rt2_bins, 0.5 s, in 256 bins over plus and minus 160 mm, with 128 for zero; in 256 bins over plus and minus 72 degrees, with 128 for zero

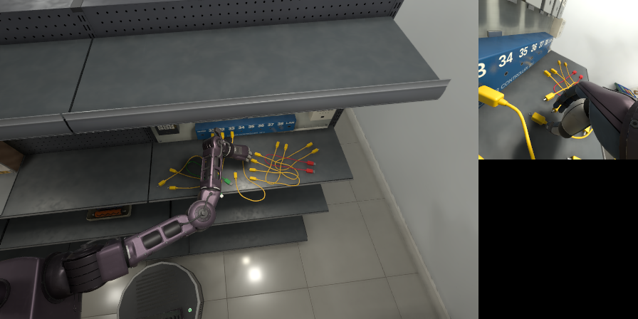R 422 -672 1109, 25 -13 -96, -27 -96 6, 25, tips 13 21 104, 18 58 105, 3 58 105, -11 59 102, -23 60 92. Base. Camera -98 -514 2001, 48 -14 -87, -28 -96 -1

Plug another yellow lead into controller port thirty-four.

0 130 127 125 128 129 128 175 128 128 128 128 128 128 128 128 128 128 128 128 128 128 128 128 128 128
